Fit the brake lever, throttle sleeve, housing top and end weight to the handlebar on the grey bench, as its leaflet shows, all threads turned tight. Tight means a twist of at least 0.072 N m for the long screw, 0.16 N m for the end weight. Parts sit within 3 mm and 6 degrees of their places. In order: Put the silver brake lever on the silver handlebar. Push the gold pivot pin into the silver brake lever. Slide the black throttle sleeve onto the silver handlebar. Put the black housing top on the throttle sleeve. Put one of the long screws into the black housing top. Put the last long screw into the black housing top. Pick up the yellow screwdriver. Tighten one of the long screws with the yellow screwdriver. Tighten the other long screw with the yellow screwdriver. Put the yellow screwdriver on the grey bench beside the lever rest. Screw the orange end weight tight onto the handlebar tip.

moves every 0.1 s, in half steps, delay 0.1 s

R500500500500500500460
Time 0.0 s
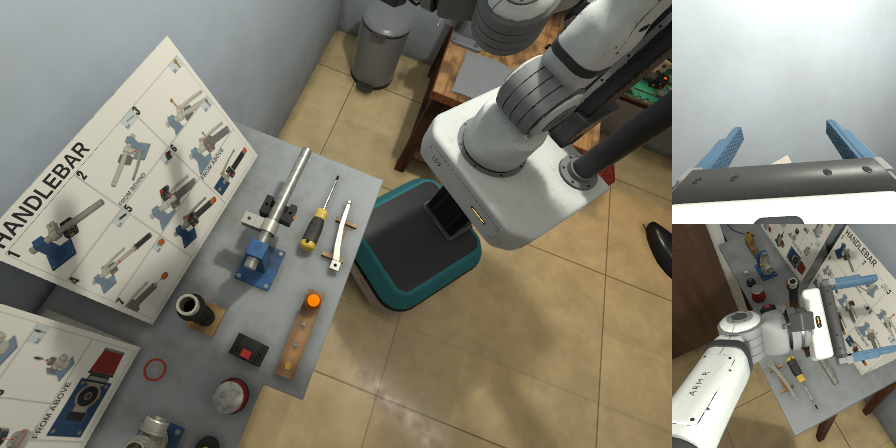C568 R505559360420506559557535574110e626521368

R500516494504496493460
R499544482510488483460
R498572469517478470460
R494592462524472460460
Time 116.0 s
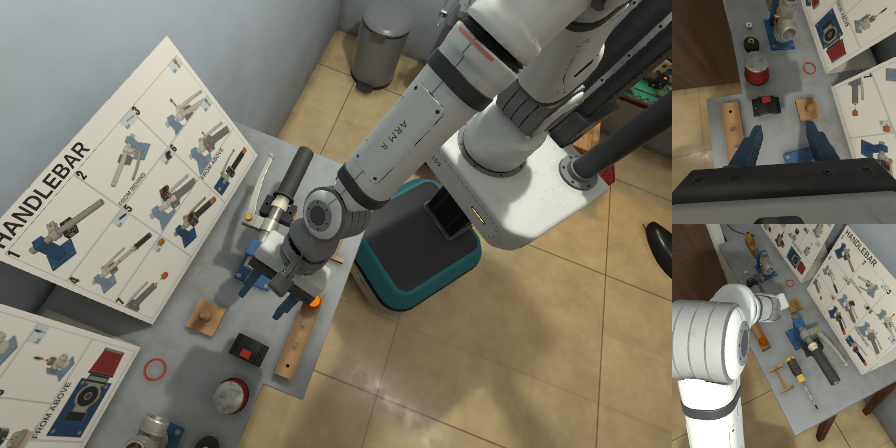C568 R487654268456580460416478549056e564538326

R488524466487492489500
R484542450478488481500
R482550451478488479500
R488542464483490484500
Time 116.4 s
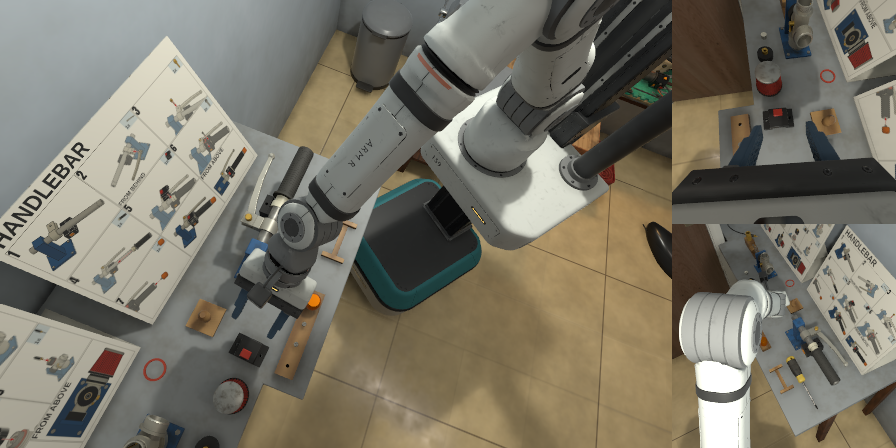C568 R484663259469579447411495545056e554546322

R495524481490494493500
R500510494495496497500
hold
hold
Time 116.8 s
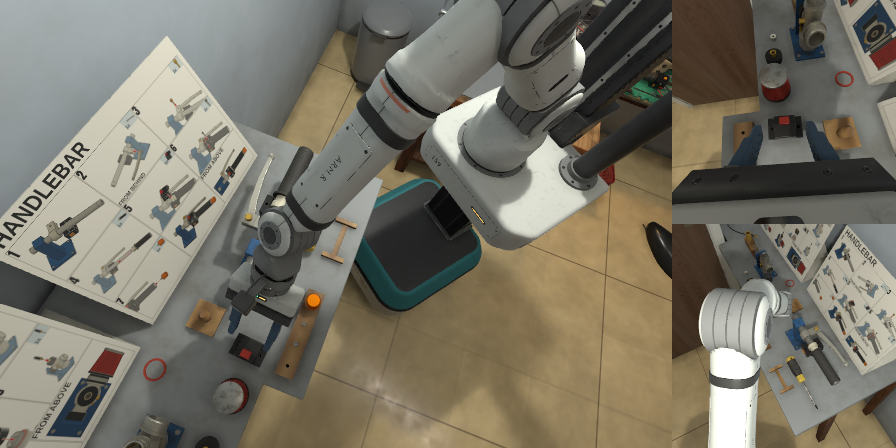C568 R483666256474578443409500542056e550550321

R499502498
R495520491
R493538483
R491544482502502499500
R491540484
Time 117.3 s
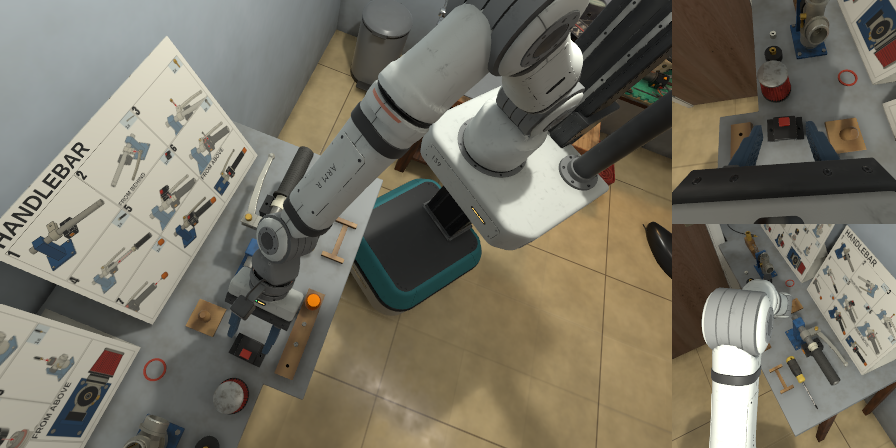C568 R482671254474578443409500542056e547555318

R494534487
R494528487
R497522490
R498516494
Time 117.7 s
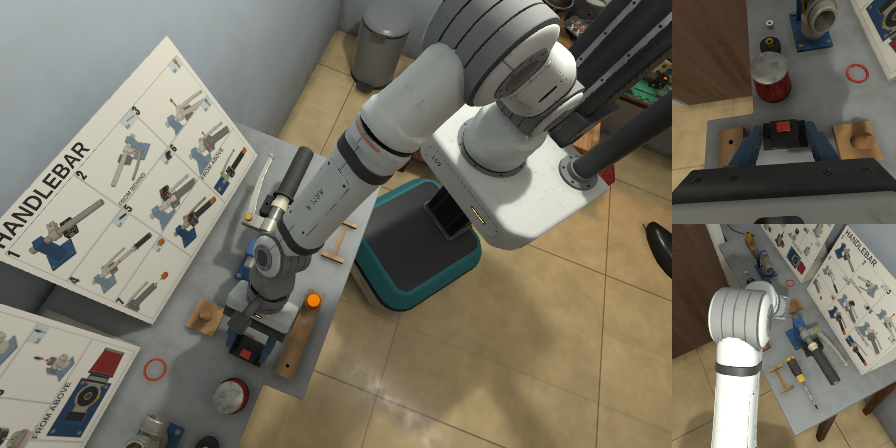C568 R481678251474578443409500542056e545560315

R497508497
hold
hold
R502498501501500502460
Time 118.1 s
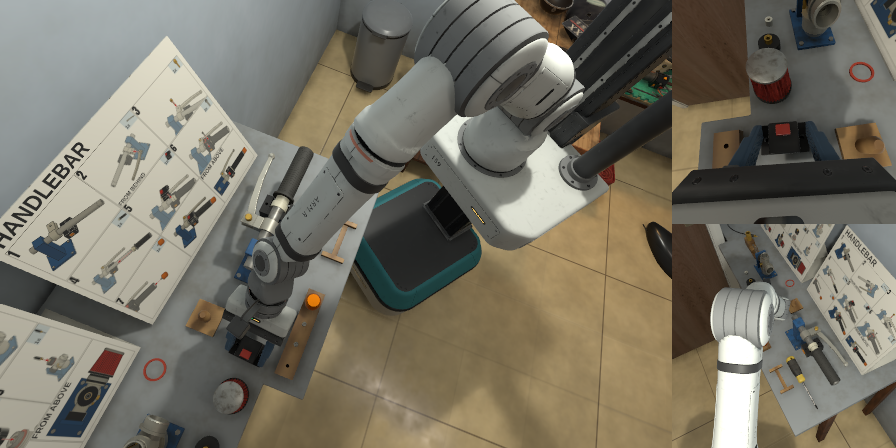C568 R480680250473578443409500542056e544561314

R502498499501500502460
R500500500500500500460
R500500500500500500460
R500500500500500500460
